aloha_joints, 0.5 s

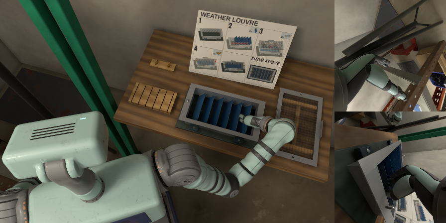R joints -10 27 71 95 125 -129 -67, 211 -604 923, 51 -24 -82, 53 84 8, 18, tips 13 26 104, 18 59 105, 4 55 105. L joints 32 17 -64 78 64 -152 108, 342 207 738, -46 74 -49, -87 -27 40, 81, tips 13 10 103, 18 -89 104, 3 -90 105. Torso joints 303. Base. Camera -167 -179 1968, 44 -9 -89, -29 -96 -5
[0.566, 0.304, -1.122, 1.355, 1.120, -2.654, 1.887, 1.00, 0.013, 0.010, 0.103, 0.018, -0.089, 0.104, 0.003, -0.090, 0.105, -0.172, 0.471, 1.236, 1.654, 2.177, -2.256, -1.170, 0.23, 0.013, 0.026, 0.104, 0.018, 0.059, 0.105, 0.004, 0.055, 0.105, 0.303, 0.000, 0.000, 0.000]

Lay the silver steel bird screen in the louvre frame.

[0.564, 0.303, -1.120, 1.357, 1.120, -2.661, 1.891, 1.00, 0.013, 0.010, 0.103, 0.018, -0.089, 0.104, 0.003, -0.089, 0.105, -0.182, 0.482, 1.236, 1.656, 2.193, -2.253, -1.162, 0.35, 0.012, 0.015, 0.105, 0.018, 0.056, 0.105, 0.004, 0.056, 0.105, 0.303, 0.000, 0.000, 0.000]
